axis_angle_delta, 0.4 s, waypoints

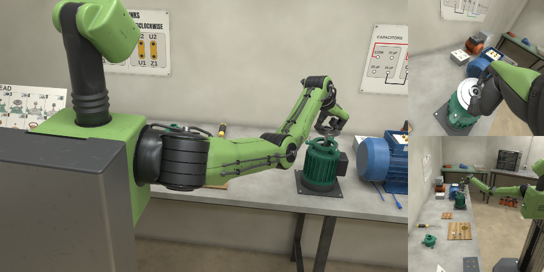R 673 -536 217, 20 10 -97, 41 -91 -1, 18, tips 18 23 107, 17 69 108, 6 45 62, -10 43 56. Base. Camera -515 -325 767, 87 17 -46, 20 -98 2

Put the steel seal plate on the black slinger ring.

position: -0.1 0.0 -0.8; rotation: -0.17 0.09 -0.98 0.3; gripper: 0.4; thumb: 0.1 1.5 -0.7; index: 0.3 -1.6 -0.8; ring: 0.0 0.0 0.0
base: 0.0 0.0 0.0
